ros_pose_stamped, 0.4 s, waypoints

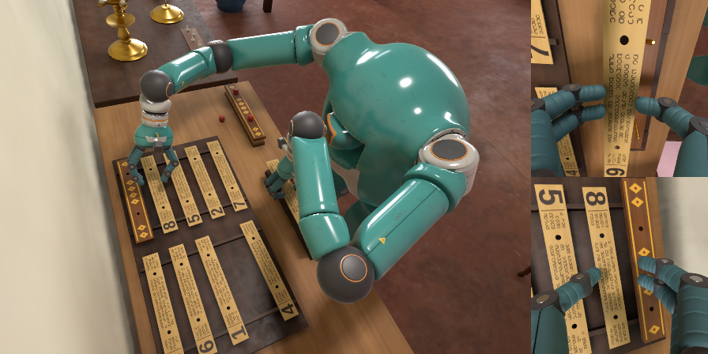R 629 -110 78, 27 37 -89, 96 -10 25, 41, tips 0 -30 145, 12 29 147, -12 29 147. L 316 51 78, 1 0 -100, -100 3 -1, 29, tips 0 25 130, 12 -22 131, -12 -22 131. Base. Camera 644 445 793, -33 -51 -80, -91 41 11
right_pose: {position: {x: 0.6288, y: -0.1104, z: 0.0782}, orientation: {x: -0.704, y: -0.670, z: -0.233, w: 0.043}}
right_gripper: {position: 0.0414}
right_thumb: {thumb_x: 0.0000, thumb_y: -0.0298, thumb_z: 0.1453}
right_index: {index_x: 0.0115, index_y: 0.0287, index_z: 0.1467}
right_middle: {middle_x: -0.0115, middle_y: 0.0287, middle_z: 0.1467}
left_pose: {position: {x: 0.3158, y: 0.0513, z: 0.0778}, orientation: {x: -0.697, y: 0.717, z: -0.004, w: 0.002}}
left_gripper: {position: 0.0294}
left_thumb: {thumb_x: 0.0000, thumb_y: 0.0246, thumb_z: 0.1295}
left_index: {index_x: 0.0115, index_y: -0.0218, index_z: 0.1310}
left_middle: {middle_x: -0.0115, middle_y: -0.0219, middle_z: 0.1306}
base: {forward: 0.0000, left: 0.0000, turn_left: 0.000}

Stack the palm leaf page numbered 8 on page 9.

right_pose: {position: {x: 0.6260, y: -0.1081, z: 0.0645}, orientation: {x: -0.708, y: -0.692, z: -0.139, w: 0.022}}
right_gripper: {position: 0.0419}
right_thumb: {thumb_x: 0.0000, thumb_y: -0.0301, thumb_z: 0.1453}
right_index: {index_x: 0.0115, index_y: 0.0288, index_z: 0.1466}
right_middle: {middle_x: -0.0115, middle_y: 0.0288, middle_z: 0.1466}
left_pose: {position: {x: 0.2876, y: 0.0527, z: 0.0708}, orientation: {x: -0.702, y: 0.712, z: -0.004, w: 0.003}}
left_gripper: {position: 0.0148}
left_thumb: {thumb_x: 0.0000, thumb_y: 0.0208, thumb_z: 0.1281}
left_index: {index_x: 0.0115, index_y: -0.0197, index_z: 0.1295}
left_middle: {middle_x: -0.0115, middle_y: -0.0192, middle_z: 0.1297}
base: {forward: 0.0000, left: -0.0001, turn_left: 0.000}
